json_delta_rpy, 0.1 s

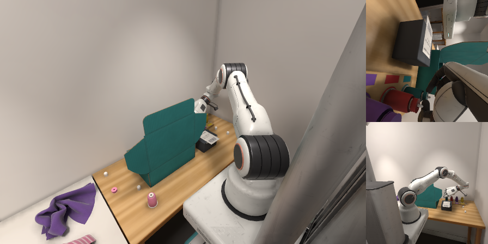R 625 -207 85, 52 56 -64, -73 68 1, 10, tips 24 43 155, 25 87 157, 9 62 95, -14 60 84, -30 58 76. Base. Camera -63 377 675, 65 -54 -53, -64 -77 -1

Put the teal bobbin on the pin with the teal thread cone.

{"arm": {"position": {"x": -0.1, "y": -0.6, "z": 0.9}, "grip": 0.09, "thumb": {"thumb_x": -0.1, "thumb_y": -1.7, "thumb_z": 0.3}}}
